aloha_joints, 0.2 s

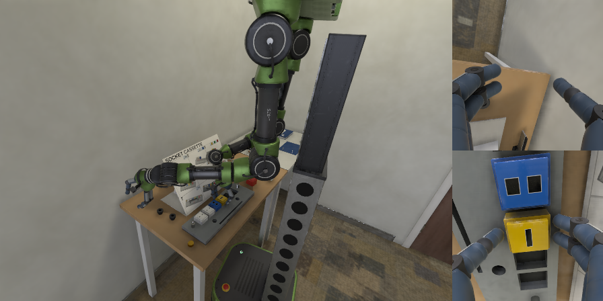R joints -49 -1 75 -148 94 -123, 250 57 843, 5 -1 -100, 98 -19 5, 58, tips 0 -37 145, 12 38 147, -12 38 147. L joints 21 -13 95 46 -19 123, 520 355 962, 48 14 -87, 87 -1 48, 62, tips 0 40 145, 12 -39 146, -12 -39 147. Torso joints 834. Base. Camera -80 851 1568, 34 -82 -46, -91 -41 6
[0.365, -0.222, 1.666, 0.798, -0.340, 2.139, 0.49, 0.000, 0.040, 0.145, 0.012, -0.039, 0.146, -0.012, -0.039, 0.147, -0.861, -0.018, 1.309, -2.583, 1.636, -2.149, 0.46, 0.000, -0.037, 0.145, 0.012, 0.038, 0.147, -0.012, 0.038, 0.147, 0.834, 0.000, 0.000, 0.000]

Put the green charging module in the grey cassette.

[0.365, -0.223, 1.666, 0.798, -0.340, 2.139, 0.49, 0.000, 0.040, 0.145, 0.012, -0.040, 0.146, -0.012, -0.040, 0.147, -0.862, -0.017, 1.307, -2.583, 1.635, -2.148, 0.49, 0.000, -0.041, 0.146, 0.012, 0.039, 0.146, -0.012, 0.039, 0.147, 0.834, 0.000, 0.000, 0.000]
